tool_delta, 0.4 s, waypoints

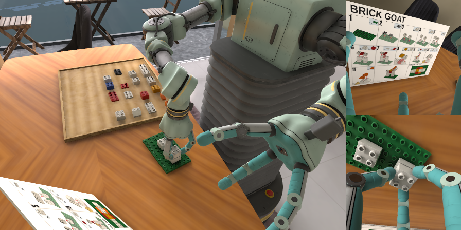R 28 552 478, 0 100 -1, 55 0 -84, 30, tips 0 -21 145, 21 12 146, -21 12 146. L 100 296 195, -83 39 -41, -54 -76 36, 142, tips 0 82 147, 71 -41 147, -71 -41 147. Base. Camera 1345, 3 65 76, 100 -4 0

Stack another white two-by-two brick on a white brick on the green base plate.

R500500511500500500485t500511495i481492491m519492491 L500500500 B500500500
